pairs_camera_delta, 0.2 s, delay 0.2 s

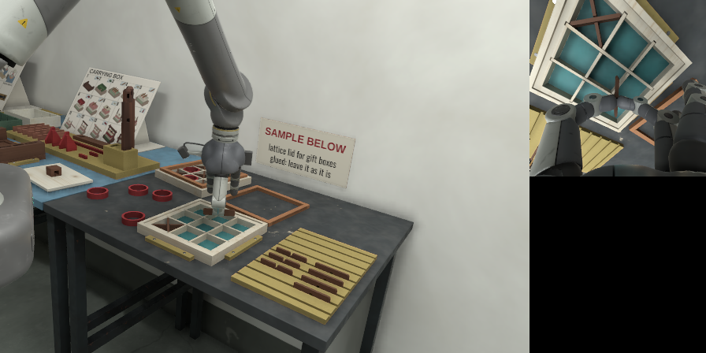R -109 78 977, -11 93 36, -3 -37 93, 0, tips 0 -13 158, 30 111 168, 0 8 161, -30 110 168. Camera 447, 11 -94 -31

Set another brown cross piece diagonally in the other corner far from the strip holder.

position x=-36 y=-18 z=+55 rotation rx=+0.5 ry=-9.2 rz=-3.0 grip=+1 thumb thumb_x=+0 thumb_y=+3 thumb_z=-2 index index_x=+0 index_y=+0 index_z=+0 middle middle_x=+0 middle_y=-4 middle_z=-2 ring ring_x=+0 ring_y=+0 ring_z=+0
